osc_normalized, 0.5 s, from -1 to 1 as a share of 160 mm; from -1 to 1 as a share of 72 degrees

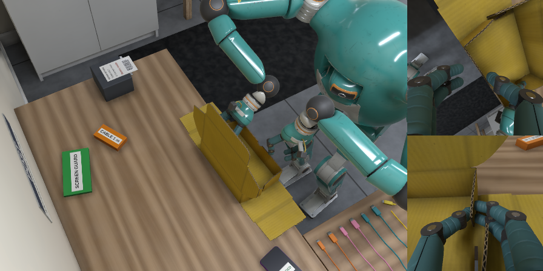R 549 -119 34, 84 -2 -55, -3 -100 -2, 0, tips 0 -10 145, 12 5 144, -12 4 146. L 456 70 104, 22 -16 -96, 76 -59 28, 34, tips 0 26 145, 12 -25 147, -12 -25 146. Base. Camera 1042 440 1199, -33 -43 -84, -81 59 2

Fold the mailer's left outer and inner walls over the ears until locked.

[0.000, 0.000, 0.000, 0.000, 0.000, 0.000, 1.00, 0.000, 0.000, 0.000, 0.000, 0.000, 0.000, 0.000, 0.000, 0.000, -0.009, 0.393, -0.079, -0.082, -0.240, -0.411, 0.46, 0.000, 0.000, 0.000, 0.000, 0.000, 0.000, 0.000, 0.000, 0.000, 0.000, 0.000, 0.000]
